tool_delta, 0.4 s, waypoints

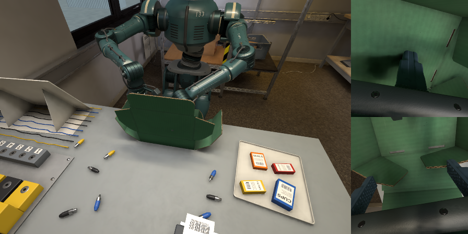R -149 488 560, 2 100 5, -11 5 -99, 110. L -63 565 523, -42 90 6, -89 -43 17, 0. Base. Camera 581, 0 68 74, 100 0 0

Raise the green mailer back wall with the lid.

R505507515500500505476 L499495511501499500500 B500500500
